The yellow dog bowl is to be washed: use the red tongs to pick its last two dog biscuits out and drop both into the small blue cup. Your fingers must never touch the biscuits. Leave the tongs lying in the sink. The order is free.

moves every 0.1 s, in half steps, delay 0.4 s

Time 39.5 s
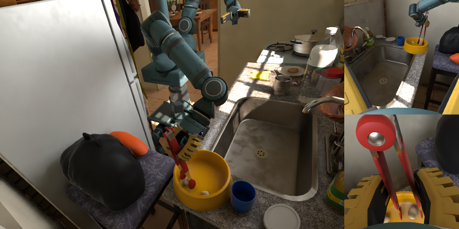C536 R489596335437560451438500579030e480533425 L574550515479507402403514522087e548483605

hold
hold
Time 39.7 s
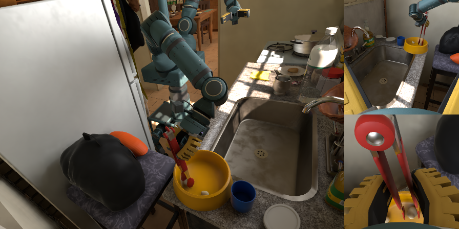C536 R489596335437560451438500579023e480533425 L574550515479507402403514522087e548483605

hold
hold
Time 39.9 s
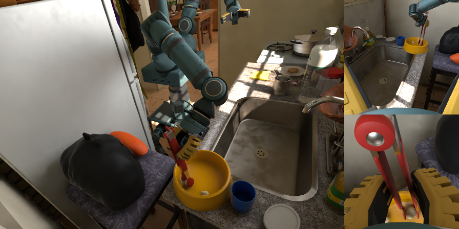C536 R489596335437560451438500579023e480533425 L574550515479507402403514522087e548483605

hold
R500502500500500500490
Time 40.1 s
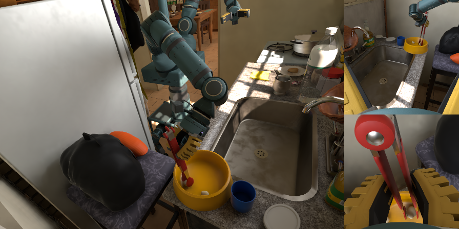C536 R489596335437560451438500579021e480533425 L574550515479507402403514522087e548483605

hold
R500502500500500500496
hold
